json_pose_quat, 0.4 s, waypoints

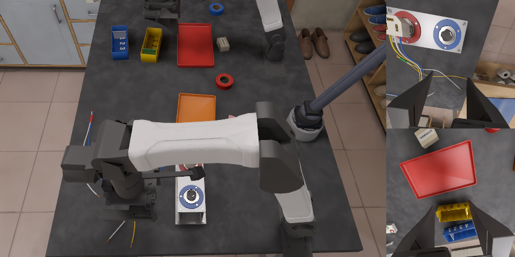R 399 -296 115, -3 -1 -100, -1 100 0, 75. L 398 295 109, -2 -4 -100, -4 100 -4, 75. Camera 332 535 771, -1 -55 -84, -100 -5 4
{"right": {"position": [0.399, -0.296, 0.115], "rotation": [0.015, 0.005, -1.000, 0.002], "gripper": 0.075}, "left": {"position": [0.398, 0.295, 0.109], "rotation": [0.010, 0.018, -1.000, 0.021], "gripper": 0.075}}

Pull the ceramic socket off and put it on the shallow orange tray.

{"left": {"position": [0.396, 0.294, 0.115], "rotation": [0.004, 0.022, -1.000, 0.021], "gripper": 0.060}}
